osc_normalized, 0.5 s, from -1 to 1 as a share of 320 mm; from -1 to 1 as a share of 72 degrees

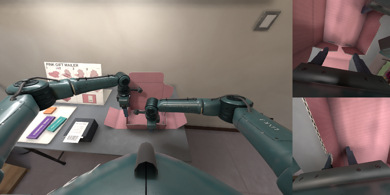R 415 -28 14, 2 0 -100, 100 0 2, 30. L 492 115 92, -11 -1 -99, -99 0 11, 79. Base. Head 0 44. Camera 108 0 565, 72 0 -69, 0 -100 0

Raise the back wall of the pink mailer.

[0.000, 0.000, 0.000, 0.000, 0.000, 0.000, 0.46, -0.033, -0.002, -0.052, 0.001, -0.057, -0.001, -0.13, 0.000, 0.000, 0.000, 0.000, 0.000]
